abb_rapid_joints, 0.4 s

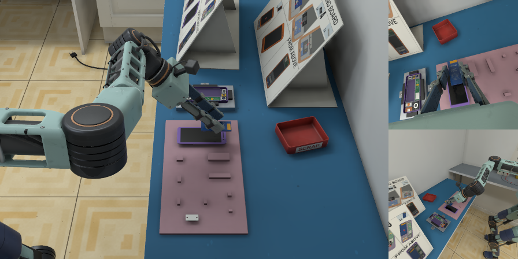R joints 21 87 78 105 -133 84 -79, 636 200 879, 66 -12 -74, -18 -98 0, 31. Torso joints 377. Camera 429 -632 1692, 13 70 -70, 98 -18 0
MoveAbsJ [21.5,87.4,77.9,105.0,-133.3,83.5,-79.1], vmax, fine, tool0;
g_MoveTo 31.3;
Set_torso [376.9];

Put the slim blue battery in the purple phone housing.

MoveAbsJ [6.4,88.7,79.1,91.2,-131.6,85.4,-79.1], vmax, fine, tool0;
g_MoveTo 28.5;
Set_torso [375.8];
